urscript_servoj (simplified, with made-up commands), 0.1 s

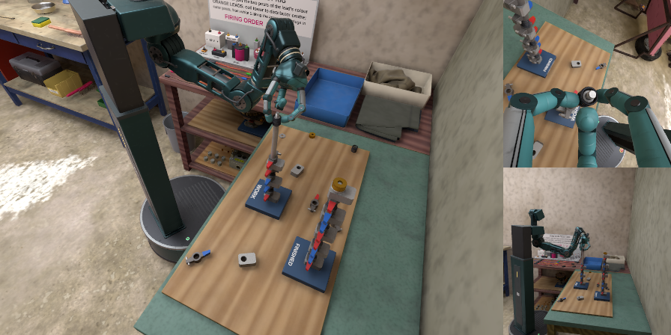R joints 63 69 95 -34 -107 137, 170 -535 370, -60 -35 -72, -44 89 -6, 25, tips 0 -21 142, 17 10 153, 19 -11 99. Torso joints 546. Base. Camera -241 -1007 842, 39 56 -73, 83 -56 2
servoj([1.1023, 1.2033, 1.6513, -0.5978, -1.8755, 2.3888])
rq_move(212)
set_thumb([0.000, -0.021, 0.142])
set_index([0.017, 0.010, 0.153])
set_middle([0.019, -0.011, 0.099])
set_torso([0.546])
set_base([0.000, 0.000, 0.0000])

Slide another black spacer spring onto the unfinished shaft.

servoj([1.1008, 1.0869, 1.7133, -0.5903, -1.8314, 2.4206])
rq_move(238)
set_thumb([0.000, -0.017, 0.140])
set_index([0.013, 0.007, 0.151])
set_middle([0.019, -0.010, 0.099])
